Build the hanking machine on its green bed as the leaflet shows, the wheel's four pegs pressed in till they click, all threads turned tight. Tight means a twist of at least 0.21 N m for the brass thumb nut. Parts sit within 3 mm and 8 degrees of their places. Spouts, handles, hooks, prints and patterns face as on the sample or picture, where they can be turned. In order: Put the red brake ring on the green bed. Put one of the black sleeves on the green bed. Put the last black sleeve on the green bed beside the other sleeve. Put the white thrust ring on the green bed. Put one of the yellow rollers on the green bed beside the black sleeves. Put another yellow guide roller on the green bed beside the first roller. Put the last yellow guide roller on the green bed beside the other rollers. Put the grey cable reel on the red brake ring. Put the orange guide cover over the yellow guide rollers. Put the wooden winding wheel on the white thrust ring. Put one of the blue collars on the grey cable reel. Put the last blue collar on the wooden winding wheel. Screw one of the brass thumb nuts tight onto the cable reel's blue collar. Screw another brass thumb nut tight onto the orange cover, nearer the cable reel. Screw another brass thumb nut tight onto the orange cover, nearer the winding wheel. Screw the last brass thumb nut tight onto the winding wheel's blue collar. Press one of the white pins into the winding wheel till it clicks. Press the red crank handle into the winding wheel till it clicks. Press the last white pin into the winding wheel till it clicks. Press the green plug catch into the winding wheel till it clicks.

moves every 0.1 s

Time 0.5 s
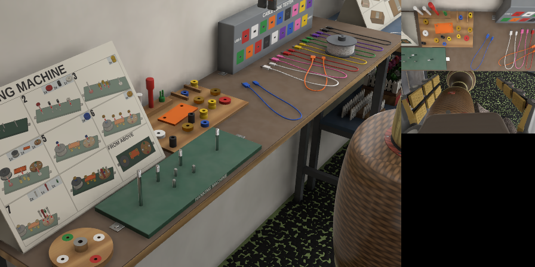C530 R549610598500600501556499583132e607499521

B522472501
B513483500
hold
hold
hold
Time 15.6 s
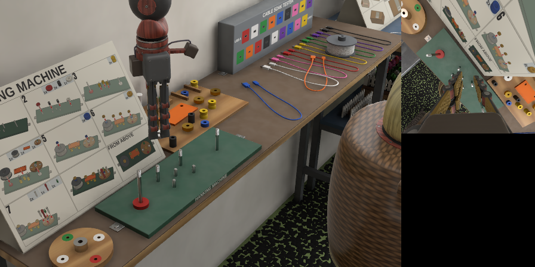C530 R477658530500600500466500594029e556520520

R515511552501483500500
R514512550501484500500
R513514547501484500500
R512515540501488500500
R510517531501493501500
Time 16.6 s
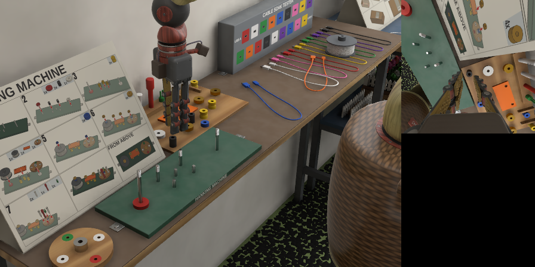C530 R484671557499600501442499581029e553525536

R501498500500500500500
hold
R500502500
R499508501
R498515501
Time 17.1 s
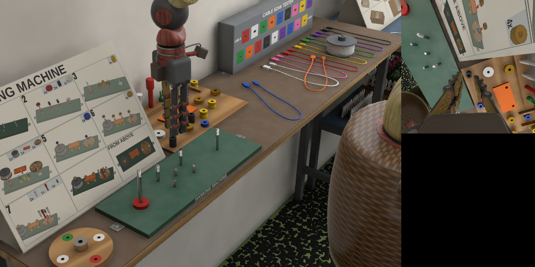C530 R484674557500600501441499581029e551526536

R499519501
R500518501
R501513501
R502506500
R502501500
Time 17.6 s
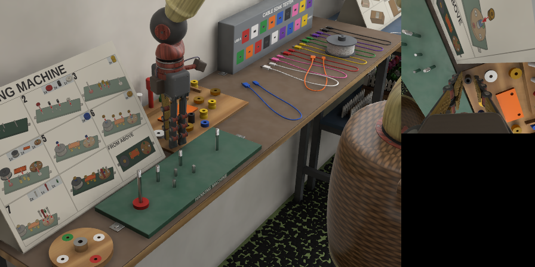C530 R483681557500600501441499581029e547531537

hold
hold
R501499500500500501471
hold
hold
hold
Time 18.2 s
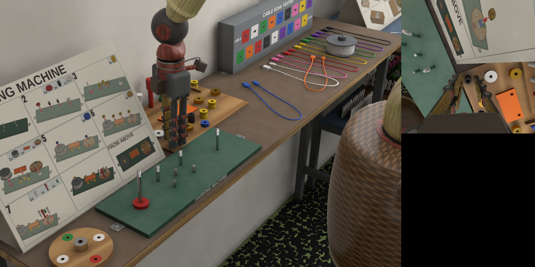C530 R483681557499600501441499581027e547531537

hold
hold
hold
hold
hold
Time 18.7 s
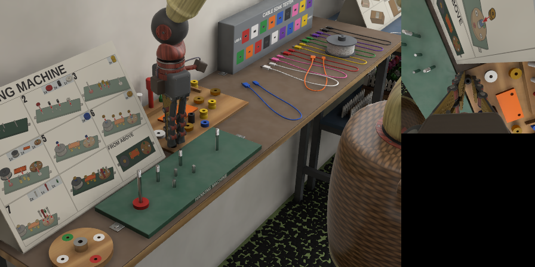C530 R483681557499600501441499581015e547531537

hold
R501494500
R501488500
R501481501
R502476501
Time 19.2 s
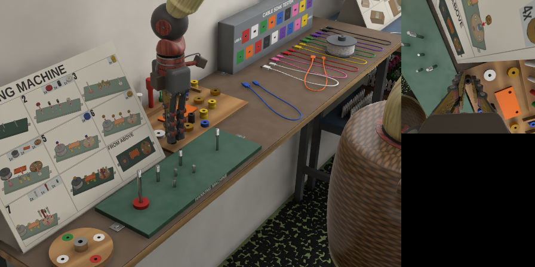C530 R483678557499600501441499581015e549529537

R501475501
R501480500
R501488500
hold
hold
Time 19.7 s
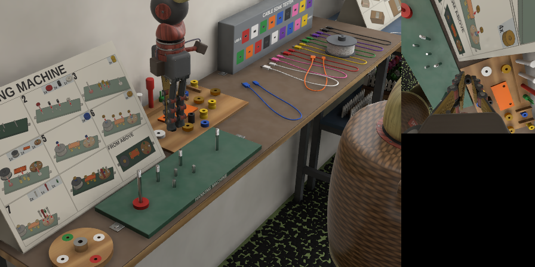C530 R483670557499600501441499581015e553525536

hold
R501498500
R501495498
R500490495
R498485487
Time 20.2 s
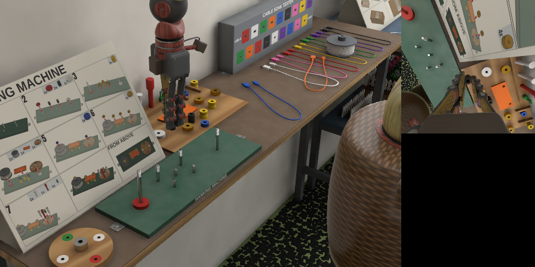C530 R483668556499600501442499581015e553524535

R495482476
R493482464
R491484455500500499500
R491488451
R490490451
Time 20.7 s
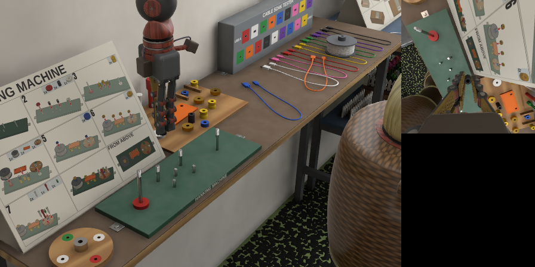C530 R478661535500600502442498581015e555521525

R490492455
R492494460
R494497467
R496501475
R498505485
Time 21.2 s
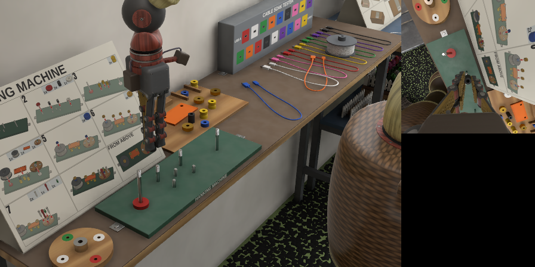C530 R474660517500600501442499581015e553521516

R500507494
R501506500
R501502501
hold
hold
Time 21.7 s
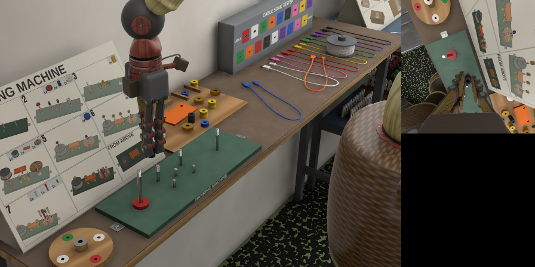C530 R474663517500600501442499581015e551523516

R506503503
R510507506
R510512505501500501500
R506512503502500502500
R504512500502500502500
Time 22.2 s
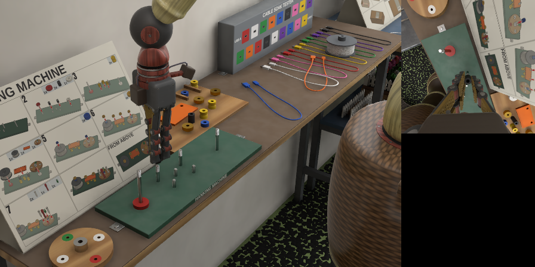C530 R477668518498600502441497581015e551524516

R502510499502500502500
R502509499
R502509500
R502509500
R502509500
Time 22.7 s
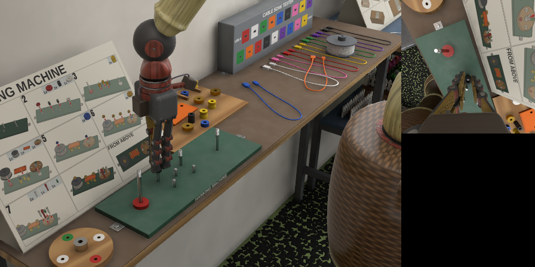C530 R477674518497600504442495581015e549526515

hold
hold
R502498500
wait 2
R501501501498500499500
R501504501496500497500
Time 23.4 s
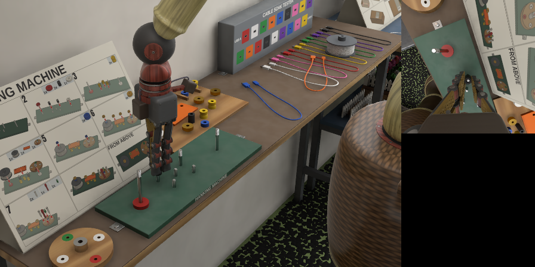C530 R477675518498600502441497581015e547527516

R501508501
R501509501
R501508501
R501506500500500501511
hold
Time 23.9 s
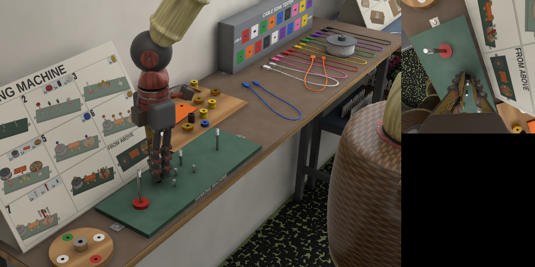C530 R476680518499600500441499581015e544530517

hold
R501499501
hold
hold
R502497500
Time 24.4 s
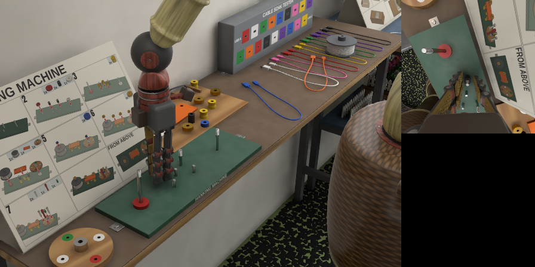C530 R476681518499600500441499581026e544531517

R502491500
R501483500
R501475500
R502472501500500500503
R503475507
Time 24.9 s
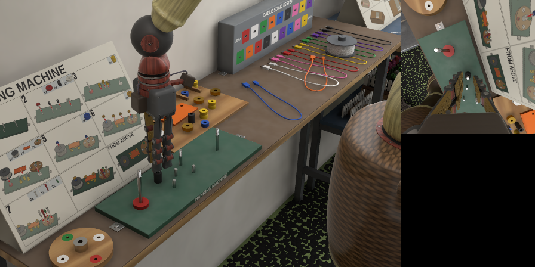C530 R477671519499600500441499581026e548526517

R505480516500499499500
R508485529500496499500
R511488541500494500500
R513490549500491500500
R515493552500489500500
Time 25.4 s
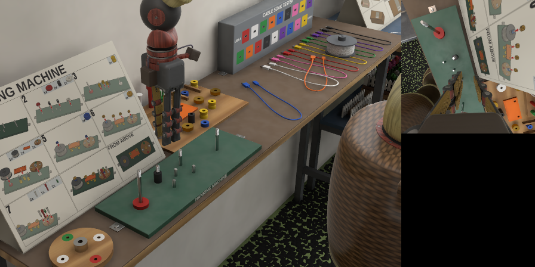C530 R481665537499600500433500575029e554522524

R515495553500489500500
R515496553501489500500
R514497552501489500500
R514498552501489500500
R514499551501489500500
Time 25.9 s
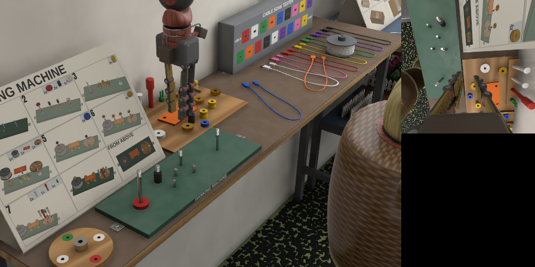C530 R488664564499600499420500560029e558521537

R514500549501489500500
R513502546501491500500
R512504542501492500500
R510507533
R508510524501498500500
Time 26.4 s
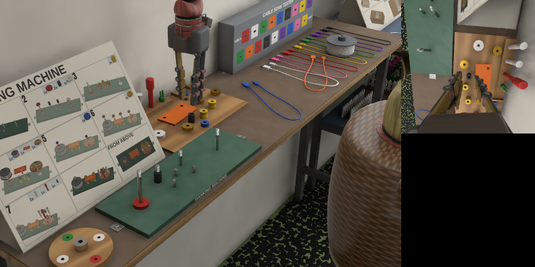C530 R493667585499600500413500549029e559524548

R504511513
R502510504
R501505500
hold
hold
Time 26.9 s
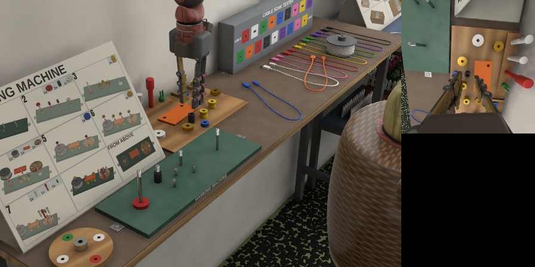C530 R494670588500600500413499549029e557526550

Re495499502
hold
R502503500
R502508500
R503514499
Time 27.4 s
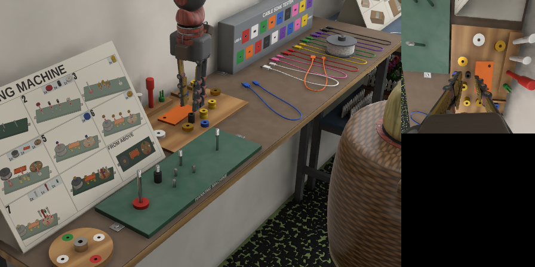C530 R494673588500600500413500549029e556527551

R502517500
R502517500
R502512500
R502506500
R501501500
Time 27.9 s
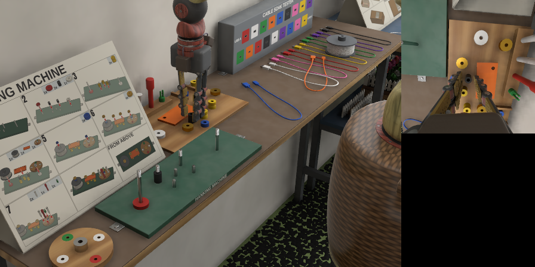C530 R494680588500600500413499549029e553531553

hold
R501498500501500501471
hold
R502498500500500500500
hold
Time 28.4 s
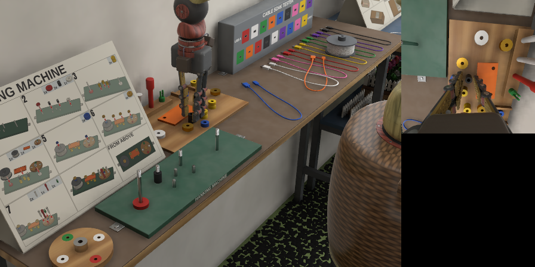C530 R494680587499600501413499549023e553531553

R501499501
hold
hold
hold
R501497500
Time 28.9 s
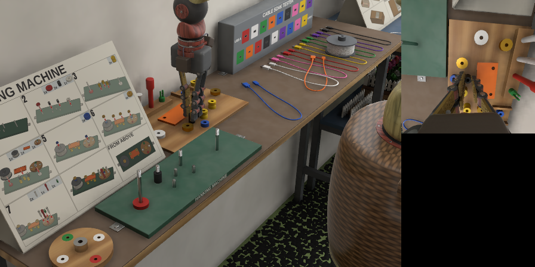C530 R494680587499600501413499549015e553531553

R501492500
R501485500
R501478500
R502474500
R502478500
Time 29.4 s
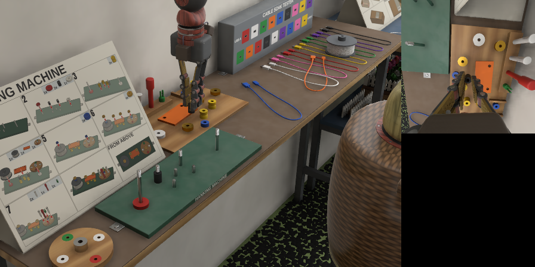C530 R494671587499600501413499549015e557527551

R501485501
R501493501
hold
hold
hold
hold
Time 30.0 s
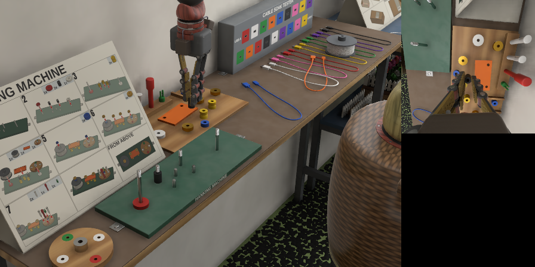C530 R494669588499600501413499549015e558525550

R502498500
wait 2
R501493496
R500487490
R498482478500501500500
R497483466500503500500
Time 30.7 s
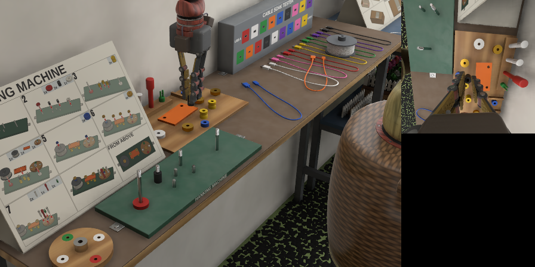C530 R494665583499600501413499549015e560522547

R495485455500504500500
R494488449499505500500
R493489447499505500500
R494491447499506500500
R494492448499506500500
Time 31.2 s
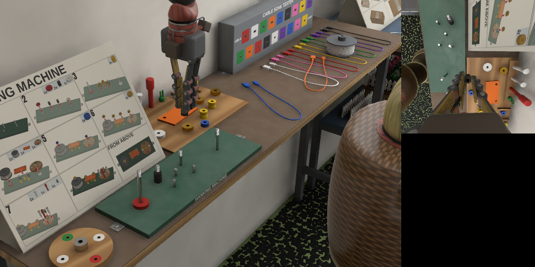C530 R490659557499600502418498557015e562517533

R495494450498505500500
R495495454498504500500
R496497460499504500500
R497500469
R498503479499501500500
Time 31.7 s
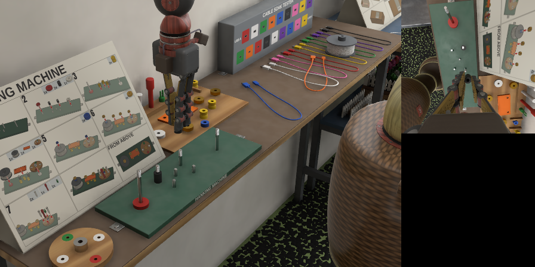C530 R487658535500600501422499563015e562516523

R499506489
R501507497
R502505500
hold
hold
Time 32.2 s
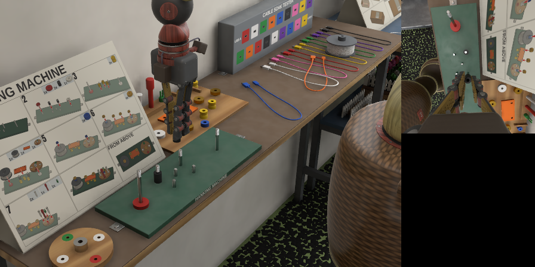C530 R487661532500600500422500563015e560518523

hold
R504503504
R507508507
R507513506500500501500
R505513503501500502500
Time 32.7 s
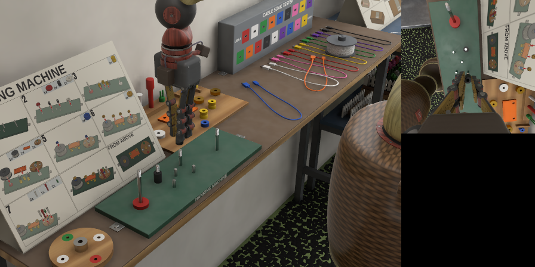C530 R488665534499600500422499563015e559519524

R503511501502500502500
R503509500502500502500
R503509499
R503510500501500501500
R502509500
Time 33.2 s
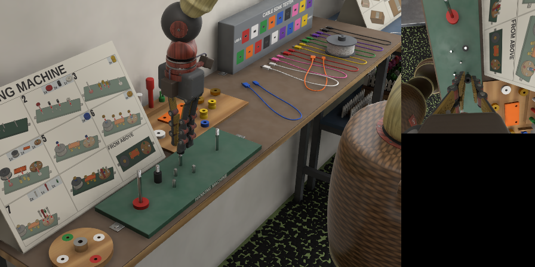C530 R489671534496600503422495563015e557521523

R502508500
R502505500
hold
hold
hold
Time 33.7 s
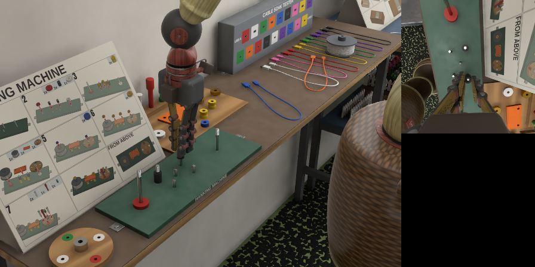C530 R489674534496600503422495563015e555522524

R502501500498500498500
R501504501497500496500
R501508501497500497500
R501510501
R502508500
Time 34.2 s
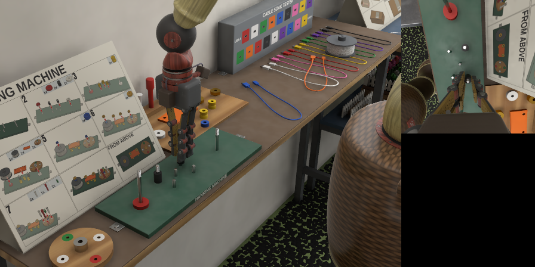C530 R489678534500600500422500563015e552525525

R502506500500500501511
R502504500
hold
hold
hold
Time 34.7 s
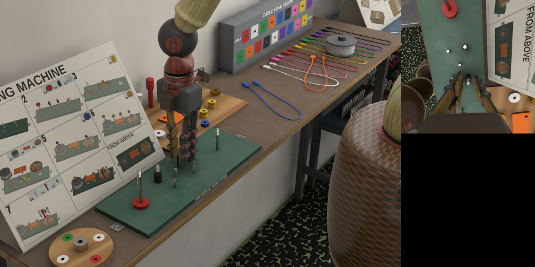C530 R489679534499600500422500563026e551526525

hold
R501497500
R501491500
R501484500
R501476501
R501473502500500500519
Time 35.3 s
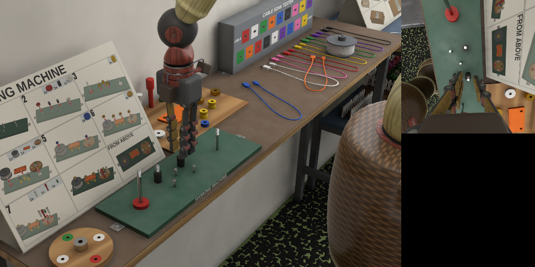C530 R489673534499600500422500563026e554523525

R499475510
R497481520500501500500
R494488534500502500500
R491494544501503500500
R488498549501504500500
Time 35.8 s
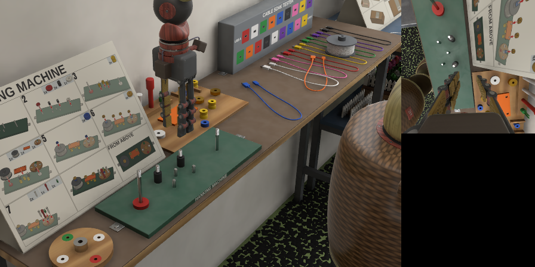C530 R485666550499600500424500565045e556521530

R485500549501504500500
R483504544501504500500
R482507538501503501500
R484511528501502501500
R488514519
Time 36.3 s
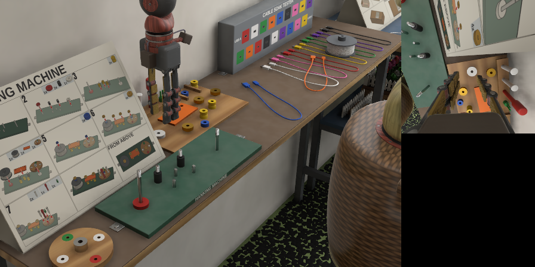C530 R476670569500600500428500569045e549529541

R495514510
R499510503
R502505500
hold
hold
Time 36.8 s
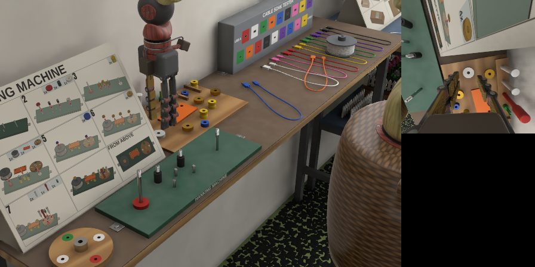C530 R475675571499600501428499569045e546532543

R501498500
R500499500
R499503499
R499509498
R498514497
R498515498
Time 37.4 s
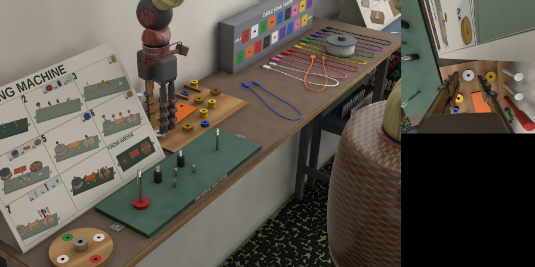C530 R474678570499600501428499569045e544535543

R499512499
R502508500
R503503500
R502500500
hold
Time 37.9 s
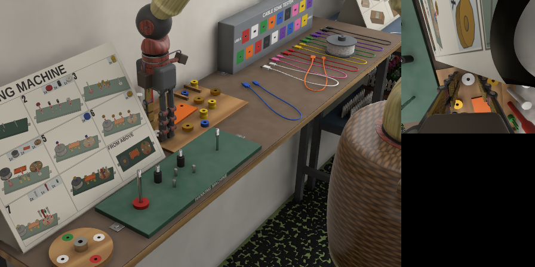C530 R474683570499600501428499569045e542537544

R501498500500500500460
R501498501500500500460
R501498501500500500460
hold
R502498500500500501460
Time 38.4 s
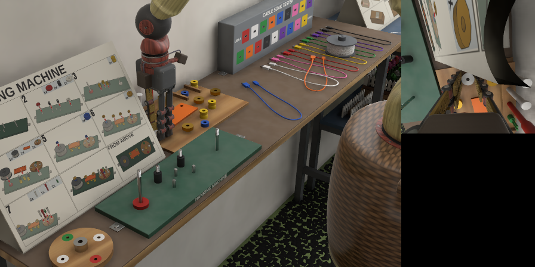C530 R474683570499600501428499569032e542538544

hold
hold
hold
R501498500
R501492500
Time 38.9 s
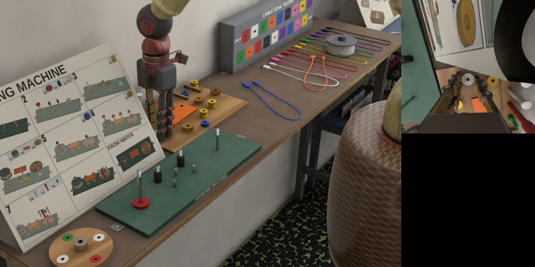C530 R474683570499600501428498569031e542537544

R501485500
R501477500
R501474500
R501477501
R501485501
